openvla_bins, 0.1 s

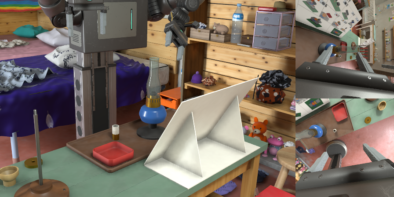R -208 -230 1232, -2 95 32, -82 17 -55, 110. L 105 -193 1443, -15 76 -63, -59 -58 -56, 75. Camera 592, 2 -95 -32

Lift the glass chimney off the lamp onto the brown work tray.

128 128 128 128 128 128 255 120 131 128 112 148 109 174
